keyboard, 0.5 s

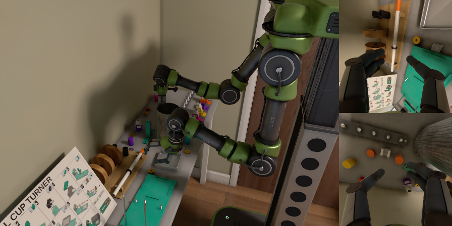R -27 822 1378, 0 100 -3, -1 -3 -100, 47, tips 0 -33 145, 12 32 147, -12 32 147. L -61 823 965, -68 71 21, 67 71 -21, 47, tips 0 33 145, 12 -31 147, -12 -31 147. Base. Camera 1751, 1 53 85, 100 -2 0

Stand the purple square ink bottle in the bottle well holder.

R> a96 f11 s33 q9 x1
